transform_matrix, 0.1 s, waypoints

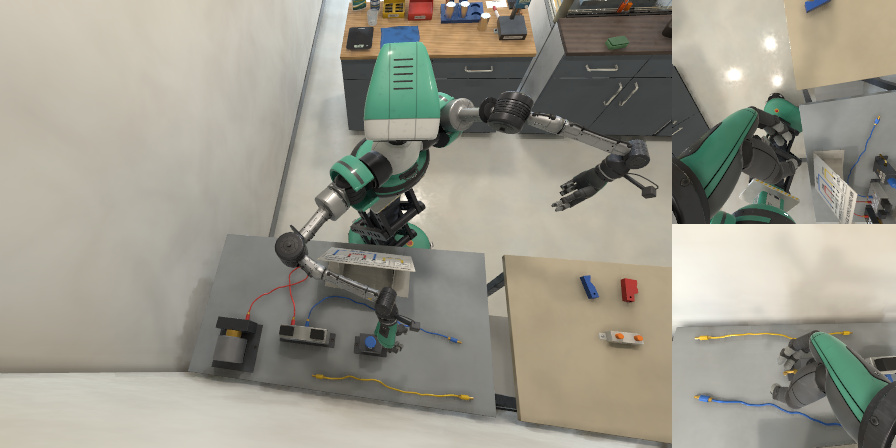R 483 -402 225, 28 40 -87, 32 -90 -31, 30, tips 15 24 124, 24 69 125, 6 70 126, -10 40 66, -21 39 60. L 506 230 408, -30 -82 -49, -8 -49 87, 29, tips 15 -25 125, 24 -69 126, 7 -69 126, -10 -40 66, -21 -39 59. Base. Camera 500 -535 1355, -39 18 -90, 62 77 -11
right matrix: 0.907 0.315 0.280 0.483 0.188 -0.897 0.400 -0.402 0.377 -0.310 -0.873 0.225; gripper: 0.030; thumb: 0.015 0.024 0.124; index: 0.024 0.069 0.125; middle: 0.006 0.070 0.126; ring: -0.010 0.040 0.066; little: -0.021 0.039 0.060
left matrix: 0.951 -0.083 -0.298 0.506 -0.300 -0.488 -0.820 0.230 -0.077 0.869 -0.488 0.408; gripper: 0.029; thumb: 0.015 -0.025 0.125; index: 0.024 -0.069 0.126; middle: 0.007 -0.069 0.126; ring: -0.010 -0.040 0.066; little: -0.021 -0.039 0.059
base: 0.000 0.000 0.000

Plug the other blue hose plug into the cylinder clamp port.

right matrix: 0.906 0.365 0.213 0.512 0.278 -0.895 0.349 -0.366 0.318 -0.257 -0.913 0.197; gripper: 0.031; index: 0.024 0.070 0.126; middle: 0.007 0.070 0.126
left matrix: 0.952 -0.082 -0.294 0.506 -0.296 -0.492 -0.819 0.230 -0.077 0.867 -0.493 0.408; ring: -0.010 -0.040 0.065
